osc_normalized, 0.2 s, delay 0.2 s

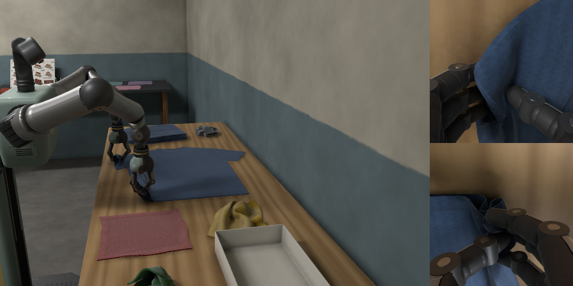R 468 -176 38, -1 0 -100, -100 0 1, 0, tips 0 -1 141, 23 -5 141, 0 14 149, -23 -3 143. L 369 304 17, -2 -1 -100, 100 0 -2, 17, tips 0 15 142, 23 -19 145, 0 -20 145, -23 -19 145. Base. Camera 439 -1655 674, 20 94 -29, 98 -21 0

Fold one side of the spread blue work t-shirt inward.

[0.000, 0.000, 0.000, 0.000, 0.000, 0.000, 1.00, 0.000, 0.000, 0.000, 0.000, 0.000, 0.000, 0.000, 0.000, 0.000, 0.000, 0.000, 0.000, 0.005, -0.001, 0.005, 0.000, 0.000, 0.000, 0.87, 0.000, -0.059, -0.019, 0.000, 0.032, -0.009, 0.000, 0.029, -0.009, 0.000, 0.033, -0.009, 0.000, 0.000, 0.000]
